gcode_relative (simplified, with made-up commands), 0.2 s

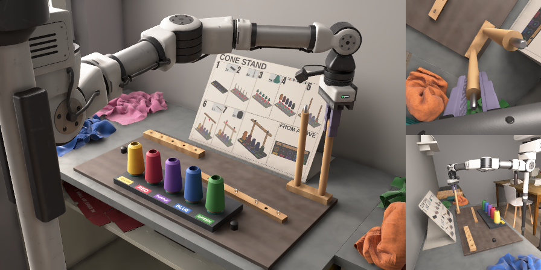R 844 -252 215, 0 0 -100, 72 70 1, 18. Base. Camera -161 -653 687, 71 56 -43, 63 -78 1

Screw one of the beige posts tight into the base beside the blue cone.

G91 G1 X0.0 Y0.1 Z1.9 A0.0 B0.0 C0.3 S12.8
